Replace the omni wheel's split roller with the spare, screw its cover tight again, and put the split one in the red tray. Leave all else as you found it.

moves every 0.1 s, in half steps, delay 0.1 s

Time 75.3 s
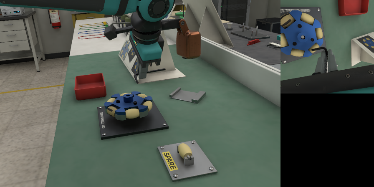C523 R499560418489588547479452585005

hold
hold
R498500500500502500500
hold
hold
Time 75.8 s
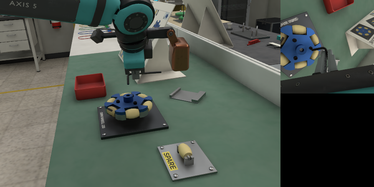C523 R496560417499582558498442582005

R496510498500500500508
R496522500
R496532500
R496530500
R498526498
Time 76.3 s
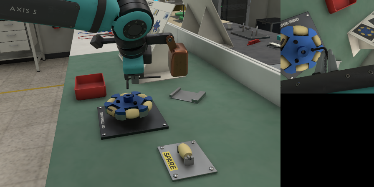C523 R496564417499582557498442582006

R498518498498500500500
R498508492488500500500
R498496486478500500500
R498488482470500497500
R500486482466500497500
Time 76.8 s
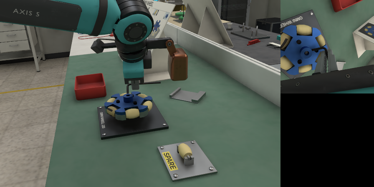C523 R496566415499586551498449586006

R500486482466500499508
R500488484466500499500
R498488484466500499500
R498490484466500499500
R498492484466500499500
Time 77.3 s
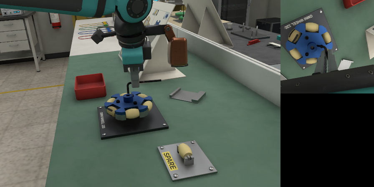C523 R496564412500596528498472596006

R498492482466500499500
R498492482466500499500
R498492484468500499500
R498496488476500500500
R498498494488500500508
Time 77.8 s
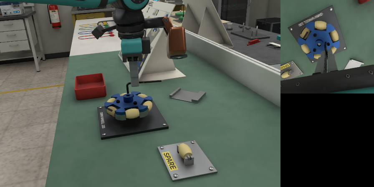C523 R496563408500600503498497600005

hold
R498496498
hold
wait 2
R498494502500500500490
R498490504500506500500
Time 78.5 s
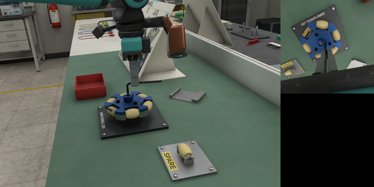C523 R496563408500600500498500600005

R498488496500542500500
R496486486500582500500
R493484480500612500500
R490484480500622500500
R487486484500624500500
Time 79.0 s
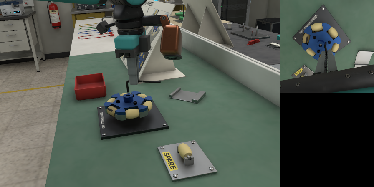C523 R496561407500600500537500593004

R485490488500626500500
R486490494500626500500
R486492500499626502500
R486494502501624503500
R486498507501618502500
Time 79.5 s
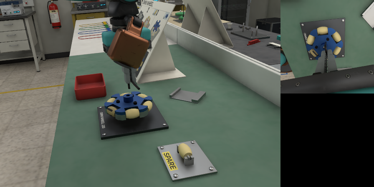C523 R493559405501600500597499523004

R490498506500582500500
R494498503500542500500
hold
hold
hold
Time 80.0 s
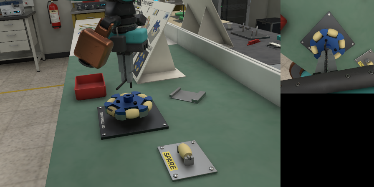C523 R491559406500600500595500469004

R497510499500502500500
R497522499500504500500
R497526499
R497522499
R499516498500494500500
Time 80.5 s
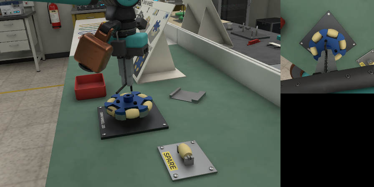C523 R491562406500600500594500467004

R501514497500490500500
R501508497500490500500
R499504498
hold
hold
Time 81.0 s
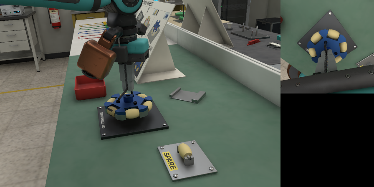C523 R491565406500600500596500472004

R508498498500456500500
R516498497500412500500
R522498499500378500500
R522498505500370498500
R521498509500368498500
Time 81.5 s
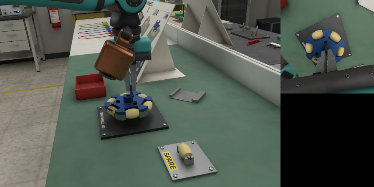C523 R494565405499600500599501513004

R519498513501370498500
R516498516501368498500
R511498521501366499500
R507498522502362499500
R503498525502362499500
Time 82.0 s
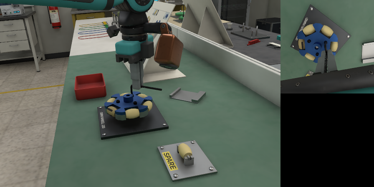C523 R498565408499600499542501591004

R497498525502362500500
R490498524502362498500
R485496521502362498500
R481496518503362499500
R478498514502364501500
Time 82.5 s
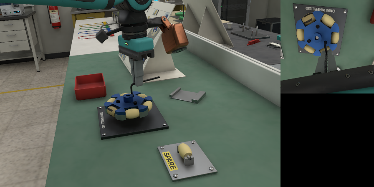C523 R497565414501600499442501581004

R476498509501364501500
R474498503501364502500
R474498498501362502500
R473498493500364502500
R475498490500366502500
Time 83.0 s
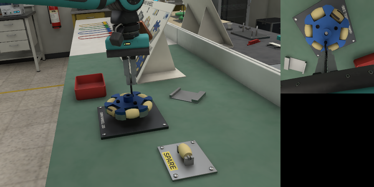C523 R493565416501600500400501490004

R478498485499368502500
R481498480500368500500
R484498478499370502500
R489498476498370501500
R494498474498370501500
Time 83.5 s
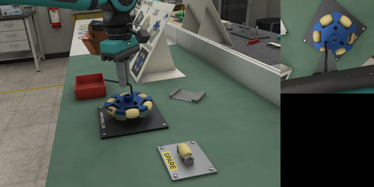C523 R488565414500600501447501415004

R500498475498370501500
R503498478498386500500
R504498484498426500500
hold
hold
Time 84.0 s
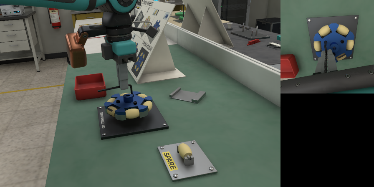C523 R488565409499600500541501409004

R498498499
hold
R498494499500506500500
R496488503500520500500
R496484507500544500500
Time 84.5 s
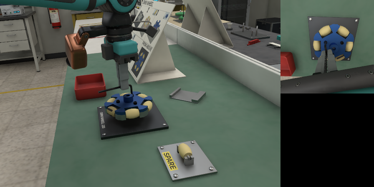C523 R488565408500600500545500410004

R494486513501578498500
R496492518501606498500
R499496522500624500500
R505496522502630500500
R509498521502632500500
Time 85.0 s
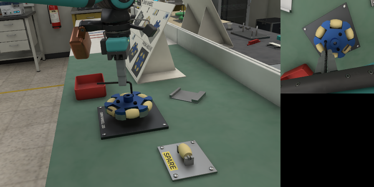C523 R488563411500600499486500401004

R512498517502632499500
R515498514500632500500
R519498512500634500500
R521496508500634500500
R523496502501636498500
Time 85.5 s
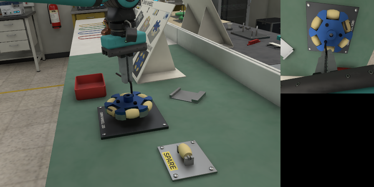C523 R491563416499600500409499459004

R524496495500638498500
R524498490500640498500
R521498485500640500500
R518498481500640500500
R513498478500640500500
